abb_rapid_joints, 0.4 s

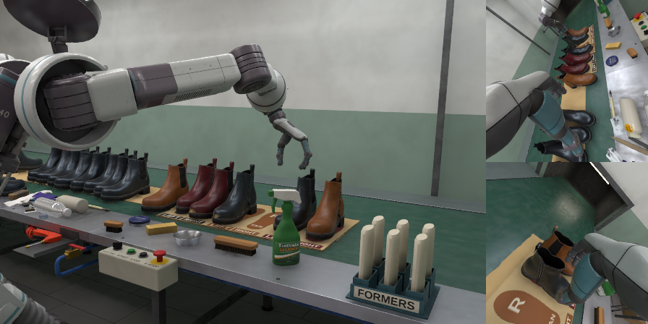R joints 132 22 -119 65 84 -95 114, 905 -239 984, -13 2 -99, 22 -97 -5, 73, tips 21 11 153, 30 105 155, 6 105 155. L joints 101 120 -66 126 118 -55 -50, 429 555 1108, 21 17 -96, -67 74 -1, 119, tips 21 14 152, 30 -130 154, 6 -130 154. Torso joints 422. Base. Camera -404 -1236 1253, 71 68 -16, 69 -72 1
T_ROB_R: MoveAbsJ [132.4,22.2,-119.2,64.9,83.8,-95.0,113.6], vmax, fine, tool0;
T_ROB_R: g_MoveTo 73.0;
T_ROB_R: Set_thumb [21.2,11.3,153.3];
T_ROB_R: Set_index [30.2,104.7,154.9];
T_ROB_R: Set_middle [6.0,104.6,154.6];
T_ROB_L: MoveAbsJ [101.4,120.0,-65.7,125.8,118.3,-55.1,-49.8], vmax, fine, tool0;
T_ROB_L: g_MoveTo 119.0;
T_ROB_L: Set_thumb [21.4,13.5,151.9];
T_ROB_L: Set_index [29.9,-129.6,153.6];
T_ROB_L: Set_middle [5.8,-130.1,154.5];
Set_torso [422.1];
Set_base [0.0,0.0,0.0];

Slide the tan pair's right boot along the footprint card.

T_ROB_R: MoveAbsJ [133.2,30.9,-120.2,66.0,78.7,-85.4,111.9], vmax, fine, tool0;
T_ROB_R: g_MoveTo 73.4;
T_ROB_R: Set_thumb [21.2,11.2,153.3];
T_ROB_R: Set_index [30.2,104.5,154.9];
T_ROB_R: Set_middle [6.0,104.4,155.0];
T_ROB_L: MoveAbsJ [101.4,119.9,-65.6,125.7,118.3,-55.2,-49.8], vmax, fine, tool0;
Set_torso [421.1];
Set_base [-0.1,0.0,0.0];
